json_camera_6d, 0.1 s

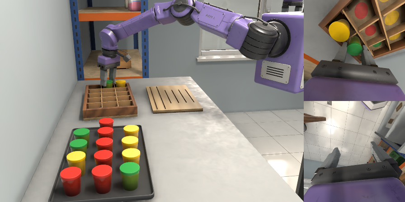R 710 -414 1469, 1 94 35, -84 19 -50, 94. L -199 -87 1285, -13 89 43, -57 29 -77, 44. Base. Camera 425, -1 -94 -35
{"right": {"position": [0.710, -0.414, 1.469], "rotation": [0.535, 0.288, -0.794, -0.845, 0.190, -0.500], "gripper": 0.094}, "left": {"position": [-0.199, -0.087, 1.285], "rotation": [0.808, 0.344, -0.478, -0.575, 0.286, -0.767], "gripper": 0.044}, "base": [0.000, 0.000, 0.000]}

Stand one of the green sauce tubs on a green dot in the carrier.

{"right": {"position": [0.710, -0.414, 1.468], "rotation": [0.535, 0.288, -0.794, -0.845, 0.190, -0.500], "gripper": 0.094}, "left": {"position": [-0.198, -0.083, 1.287], "rotation": [0.808, 0.346, -0.476, -0.575, 0.286, -0.767], "gripper": 0.056}, "base": [0.000, 0.000, 0.000]}
